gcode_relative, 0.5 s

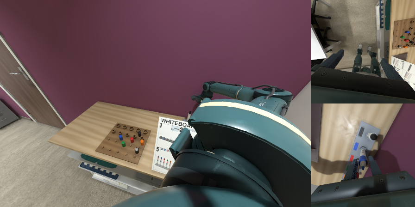R 176 -714 138, 1 1 -100, 84 -54 0, 34. L 393 140 443, 0 0 -100, 0 -100 0, 110. Base. Head -52 36. Camera 83 -69 632, 50 -64 -59, -79 -62 0

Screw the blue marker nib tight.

T1 G91 G1 X0.3 Y0.2 Z0.1 A0.0 B0.0 C1.5 S21.6
